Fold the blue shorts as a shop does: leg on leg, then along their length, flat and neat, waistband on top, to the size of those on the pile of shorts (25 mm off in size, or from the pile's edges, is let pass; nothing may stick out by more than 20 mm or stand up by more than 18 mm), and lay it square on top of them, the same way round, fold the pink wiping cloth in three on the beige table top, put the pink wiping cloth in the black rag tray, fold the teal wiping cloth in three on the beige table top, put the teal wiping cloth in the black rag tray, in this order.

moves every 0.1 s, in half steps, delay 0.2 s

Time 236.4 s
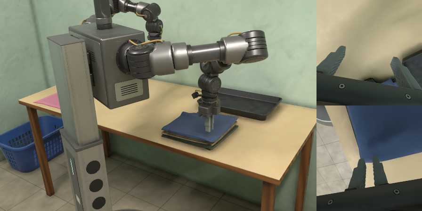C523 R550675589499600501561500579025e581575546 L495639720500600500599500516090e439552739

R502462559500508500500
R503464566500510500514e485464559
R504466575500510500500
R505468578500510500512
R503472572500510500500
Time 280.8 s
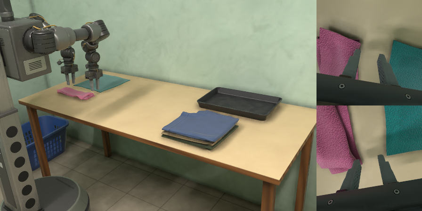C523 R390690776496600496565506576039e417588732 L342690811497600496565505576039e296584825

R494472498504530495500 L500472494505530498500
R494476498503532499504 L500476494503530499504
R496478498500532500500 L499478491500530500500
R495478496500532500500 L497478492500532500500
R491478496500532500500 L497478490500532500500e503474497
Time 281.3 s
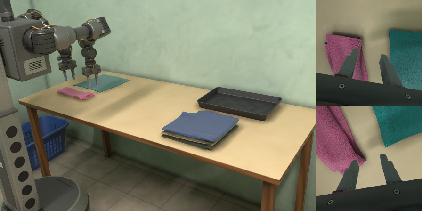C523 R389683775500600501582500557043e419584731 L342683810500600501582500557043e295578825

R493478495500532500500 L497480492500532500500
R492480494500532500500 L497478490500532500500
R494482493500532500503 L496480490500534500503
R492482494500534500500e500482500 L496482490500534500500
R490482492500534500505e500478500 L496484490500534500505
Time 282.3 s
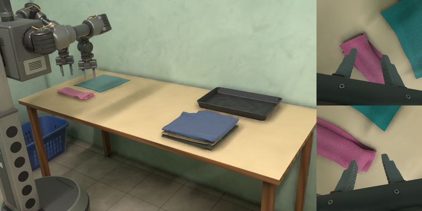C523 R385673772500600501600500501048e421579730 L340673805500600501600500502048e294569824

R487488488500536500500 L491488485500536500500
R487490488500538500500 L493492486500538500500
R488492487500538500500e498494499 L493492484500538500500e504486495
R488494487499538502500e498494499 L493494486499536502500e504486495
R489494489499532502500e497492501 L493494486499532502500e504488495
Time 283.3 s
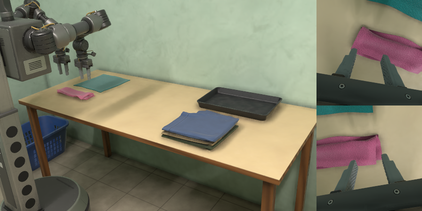C523 R380670767500600501584500446048e420574730 L337670798500600500584500446048e295563823

hold
hold
L500500500
R500502500 L500502500
R499510497499500502500 L501510498
R497520497 L500522496e500528506
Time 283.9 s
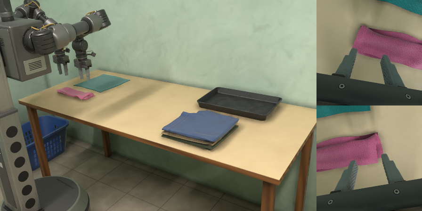C523 R379670766500600501582500442048e420574730 L337670798500600500582500443048e295563823

R497532497 L498532495
R495540496502500501503 L496540494500500500503
R495542496 L496542494
R495542496501500503500 L497544492e505544504
R495542496 L497542492e503546503
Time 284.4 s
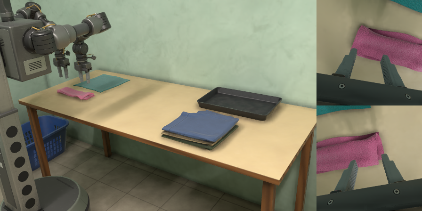C523 R378678766499600501581501442051e420581730 L336678797500600500582500443051e296571824

R496542494501500503500 L497542492498502499500
R493542495 L497542492
R495540496501500503500 L496540494
R495534496 L496534494
R497530497 L498530495
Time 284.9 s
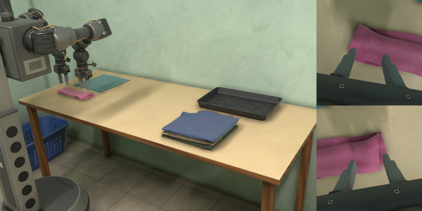C523 R377687765497600501582503442051e420589730 L336687795500600500581500442051e297582824

R497522497502500501500 L500522496
R497518497 L497518497
L498510499
hold
hold
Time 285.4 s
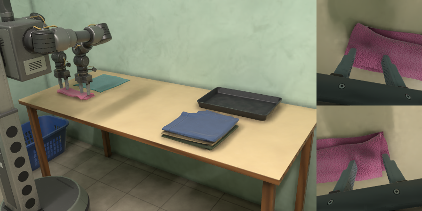C523 R376694764496600502581504442051e420593730 L335694794500600500581500442051e298586824

hold
R500502500 L501500498
R500506500 L501504498
R500508500 L500506500
R500508500 L500508500
R500508500 L500508500
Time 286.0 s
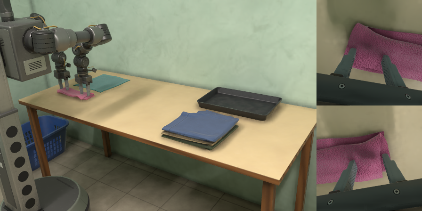C523 R376694764496600502581504442051e420594730 L335694794500600500581500442051e298587824

R500508500 L500508500
R500508500 L500508500
R498508499 L500508500
R498508499 L500508500
R500508500 L500508500
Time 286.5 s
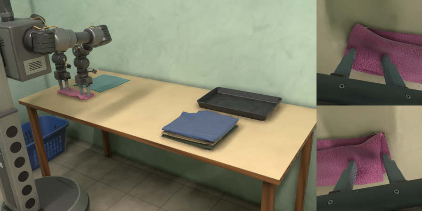C523 R376697764496600502581504442051e419596730 L335697794500600500581500442051e298589824

R500508500
hold
L500506500
hold
R500506500
L500506500
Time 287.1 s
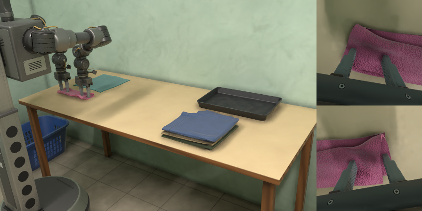C523 R376697764496600502581504442051e419596730 L335697794500600500581500442051e298589824

hold
R500506500
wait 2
R497506503500498500490 L502508496500500500490
R491506505500498500490 L507508494500500500490
R491506507499500502490 L509506493500500500490
R497508503498500499496 L506508496499500502493
R497506501500500500500
L500508500
R497508503499500502490 L503508499500500500490
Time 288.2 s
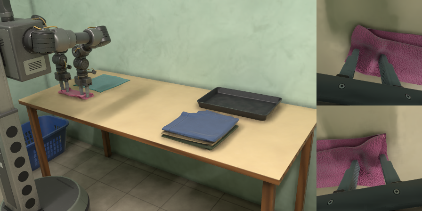C523 R375697765496600502582504443038e418596731 L336697793500600500581500442037e300589823

R493508506497500501490 L507508494500500500490
R494508504498500499495 L507508494500500500495
hold
L503508497
hold
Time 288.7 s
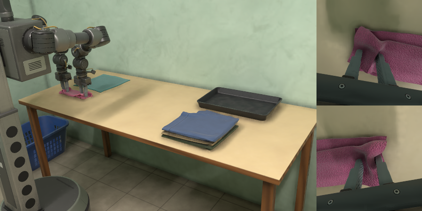C523 R374697766496600502582505442025e417597731 L337697792500600500581500442028e301589823

R497506503500500500492 L505508498498500499490
R491506507 L509508493498500499490
R493508506498500499492 L509508493499500502490
R494508504
hold
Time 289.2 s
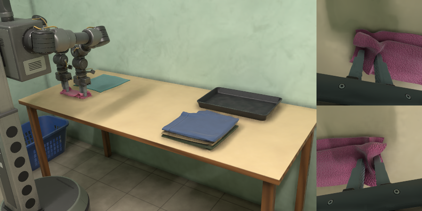C523 R373697766496600503582505442017e416597732 L338697791500600500581500442018e302589822

hold
R497506501500500500492 L503508499498500499491
R497506501500500500492
R499508502499500502493 L503508499498500499492
R499508502499500502493 L503508499498500499492
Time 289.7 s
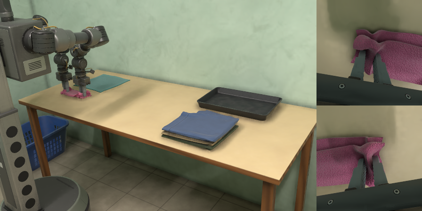C523 R372697767497600502582504442015e415596732 L339697791499600500581501442016e303589822

R499508502500500500493 L503508499498500499492
R499508502500500500500
hold
hold
R500500500500500500507 L503500499498500499506
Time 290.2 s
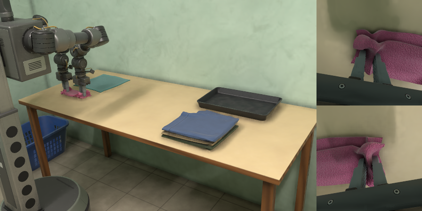C523 R372697767496600502582504442014e415597732 L339697791499600500581501442016e303589822

R500490500500500500492 L503492499498500499490
R501484503500500500495 L502486501498500499493
R501480503500500500493 L500480500
R500474500500500500493 L500474500
R501470498500500500494 L498470499502500501493
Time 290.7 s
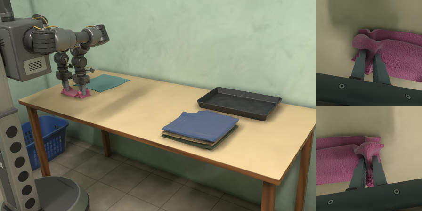C523 R372694767496600502582504443012e416594732 L339694791500600499581500442013e302587822

R501466498500500500494 L498466499502500501493
R502462501500500500494 L500464500500500500493
R503458499 L500460500
R503458499 L502458501
R503458497 L505458498
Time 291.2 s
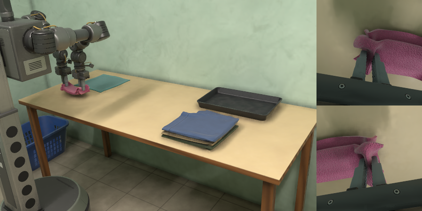C523 R372685767496600502582504443011e417588732 L339685791500600499581499442012e300581823

R508456497 L507458499
R510456496 L508456497e504460495
R512456496 L510456496e507458492
R513458495 L511456494
R515456495 L513456495
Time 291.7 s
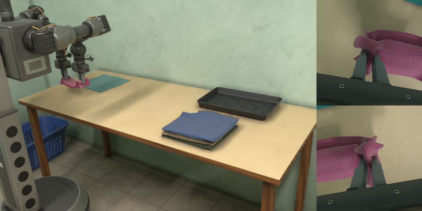C523 R374674766496600502582504443011e420580730 L341674790500600499581499442012e301571822

R515456495 L514456497
R516458493 L514460497
R515464495 L515464495
R515468495 L513468495
R512476496e506476492 L510474496
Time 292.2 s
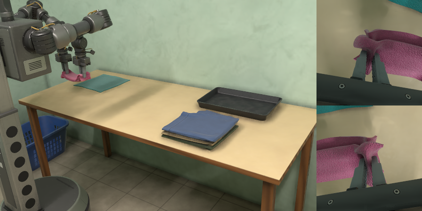C523 R378663765496600502582504443011e424572727 L345663789500600499581499442012e302563820

R510482497 L507480499
R505490498 L504490500
L500496500
hold
hold
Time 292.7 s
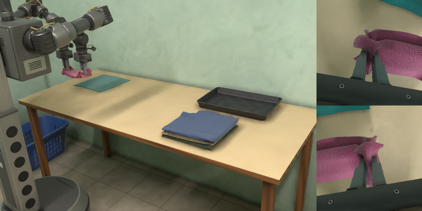C523 R380659764496600502582504443011e425568725 L346659789500600499581499442012e302560819

L500500500
B500500499
B500500494
B501500486
B501500478
B501500471
L503500499 B501500464
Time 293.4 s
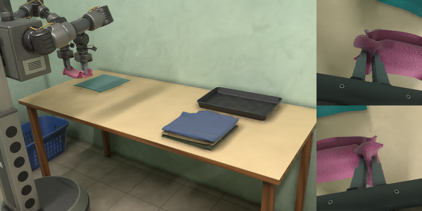C523 R383659762497600502580504440011e426568721 L350659787500600499579499439012e307560819

R501500498500502500500 B501500457
R501500498 B502500451
B502500445
B502500439
L501500498 B502500433
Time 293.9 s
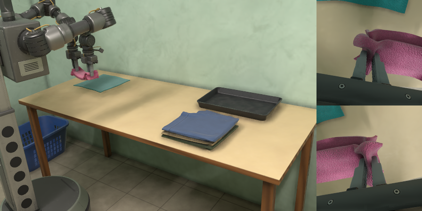C523 R395659749497600503569504428011e432569702 L367659779500600499569499428012e330560818

R502498496 B503500430
B503500426
B502500422
B502500419
R499500497 B503500415
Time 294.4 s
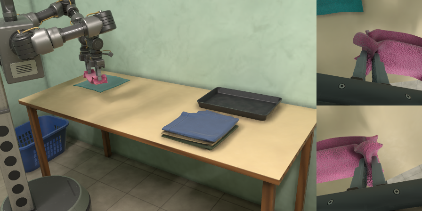C523 R411659724497600503548504413011e434568669 L392659760500600499548500412012e366560807

L501498498 B504500415
R501500498500502500500 B503500414
B503500411
B503500413
B503500413
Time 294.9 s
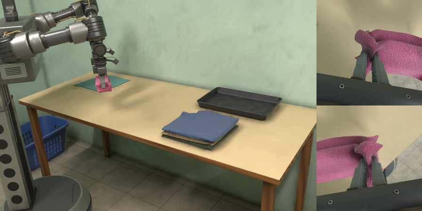C523 R421659686499600504515504401011e426569630 L416659727499600499515500401011e403560783

B503500415
B503500416
B503500419
B503500421
B503500426
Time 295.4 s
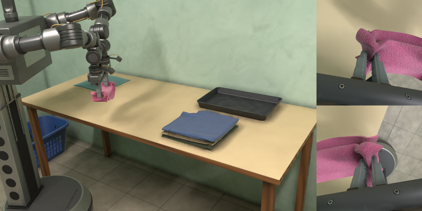C523 R418659652500600504485504401011e406569596 L425659692499600500485500401011e431560749

B503500430
L499500502 B502500436
B502500441
R499500502 B502500446
B502500453
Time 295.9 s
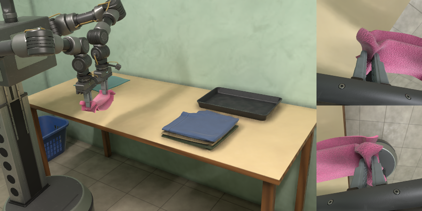C523 R410659628501600504464505407010e383569575 L426659666499600500464500407011e445560716

L499500502 B502500459
B501500466
B501500473
R499498502 L500498504 B501500480
R501498503 B501500488
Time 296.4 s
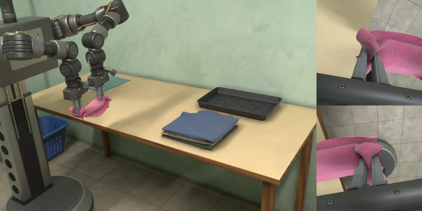C523 R402660614502600504451505413010e368569565 L423659650499600500451500413011e449560696

hold
B503500499
R499500502 B508500500
B514500500
B520500500
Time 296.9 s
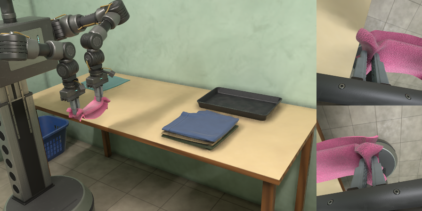C523 R402659612502600504449504414010e367569564 L423659647500600500449499414011e451560693

B526500499
L503502499 B532500499
B537500498
B542500498
B547500499
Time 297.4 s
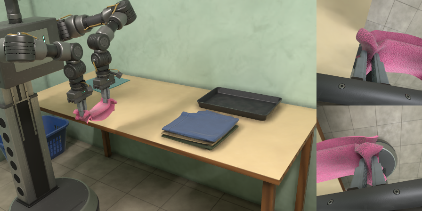C523 R414659604502600504449504414010e379569555 L435659639499600500449500414011e463560685

B552500499
B557500499
B559500499
B563500499
B566500499
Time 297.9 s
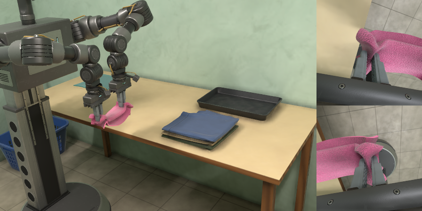C523 R437659587502600504449504414010e401569539 L458659622499600500448500414011e486560668

B570500499
B572500499
B573500498
B574500498
B576500499
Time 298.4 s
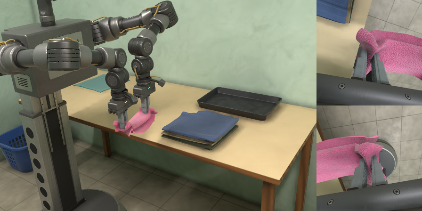C523 R466660566502600504448504414010e430569518 L488659601499600500448500414011e515560647

B577500499
B576500499
B576500499
B574500499
B574500499
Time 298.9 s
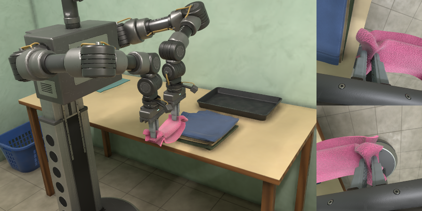C523 R502660540502600504448504415010e462569495 L524660575499600500448500415011e548560623

B572500499
B568500499
B565499498
B562499499
B559500500
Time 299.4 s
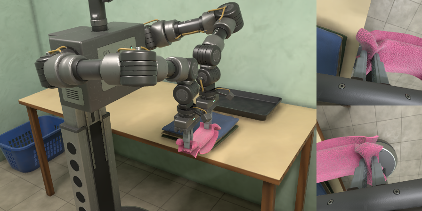C523 R529660520502600504447504415010e492569473 L551660555499600500447500415011e578560600

B556500502
B551500500
B546500499
B541500499
B535500499
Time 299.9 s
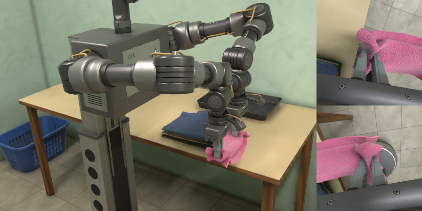C523 R551660503502600504447504415010e515569456 L574660538499600500447500415011e601560584

B530500500
B524500500
B518500500
B512500500
B507500500
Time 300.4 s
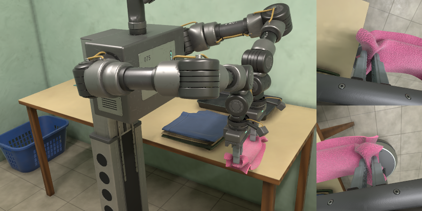C523 R563660494502600504447504415010e526569447 L585660529499600500447500415011e613560575

B502500502
B501500507
B502500514
B504500522
B505500529
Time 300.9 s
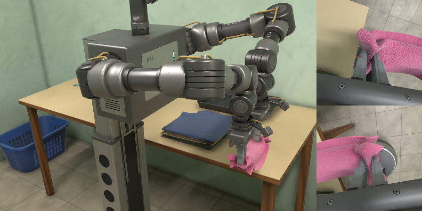C523 R565659495502600504449505414010e530569447 L587659530500600500449500414011e614560576

R502500501 L503500503 B507500535
B508500541
B509500548
B510500554
R501500503 B511500558
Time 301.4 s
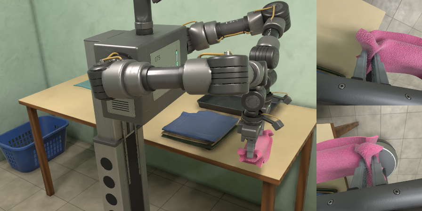C523 R577659506501600504460505408010e548569453 L594659544499600500460500408011e615560593

B512500564
L499500502 B512501570
B513501575
B514501578
B515501580
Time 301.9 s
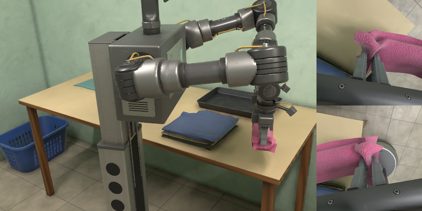C523 R593659528500600505482505402010e578569471 L601659569499600500482500402011e609560622

R500500500500498500500 B516501583
B516501586
L499500502 B516501586
L499500502501498498500 B516501589
B517501589
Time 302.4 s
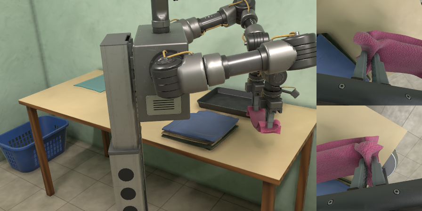C523 R607659565499600505516505401010e608569502 L600659606500600500516500401011e593560655

B517501588
B516501588
B516501587
L497498501 B516501584
B515501582
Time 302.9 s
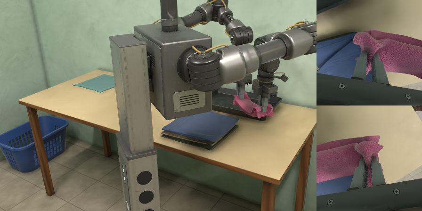C523 R608660599497600504543505410010e628569543 L590660636500600500543500410011e566560684

B514501581
B514501575
B514501571
B512501566
B511501562
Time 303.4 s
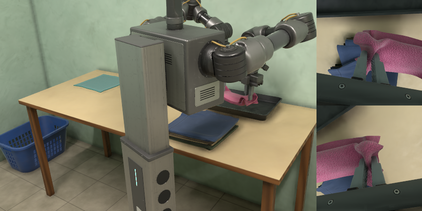C523 R599659631497600503567505426010e635569583 L572659662500600500567500426010e536560701

B511501556
L499498497 B510501550
R503500499 B508501543
B507501537
L501500498 B506501530
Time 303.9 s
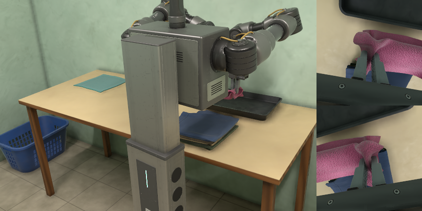C523 R588659652496600502580505440010e633569611 L555659676500600500580500440010e512560707

B504500523
B503500517
R502500496 L503498499 B502500510
hold
hold
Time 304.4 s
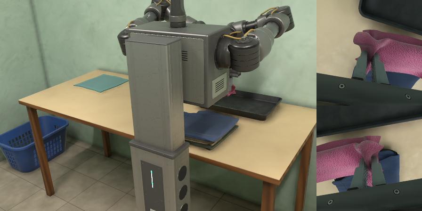C523 R583659659496600502585505447010e630569622 L548659681500600500585500447010e502560709

hold
L498500499
hold
hold
hold
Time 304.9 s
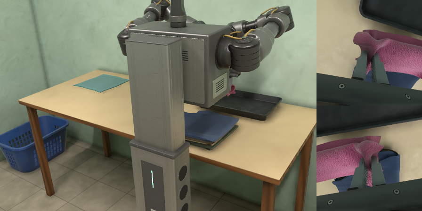C523 R583659659496600502585505447010e631569622 L548659681500600500585500447010e503560709

R507500503500502500500 L507500505500500500500
R514500508 L515500511500500500509
R522502515 L522502515503500499500
R525504517501500498508 L527502518503500499508
R530504521 L530504521
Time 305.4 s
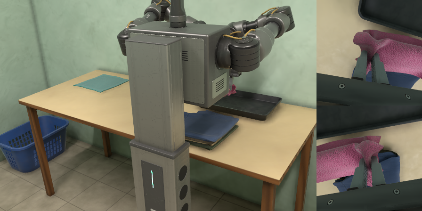C523 R585660660496600502584505446010e631569622 L550660683501600500584500447012e504561708

R534502523502500496507 L535502525503502499504
R539502527502500496500 L540504529
R542504528503500497504 L545504532503502499500
R547506532503502497500 L549506533
R549506533 L550504536503502497504
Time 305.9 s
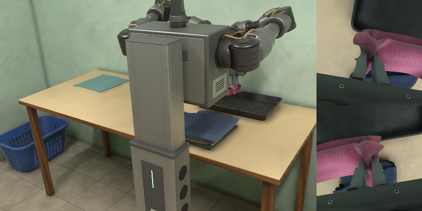C523 R594661667498600503584504445011e632569621 L560661689501600502584500445011e509562706

R549504533502502496500 L550504536
R549504533502502496492 L549504538503500497492
R549504533502502496500 L550504536503502497500
R549504533502500496500 L550504536e536506480
R551504534502500494500 L552504537505502498500e540506477
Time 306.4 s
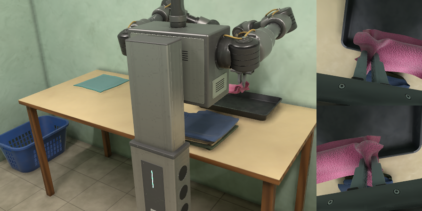C523 R607662675500600505583503444010e632571621 L572662698503600504583499444010e516565703

R549506533504502495500 L550504536e540508475
R549504533 L548504535
R547504532502502496500 L548504535503502497500
R545504532502502496500 L547504532
R540504529502502496500 L542504530
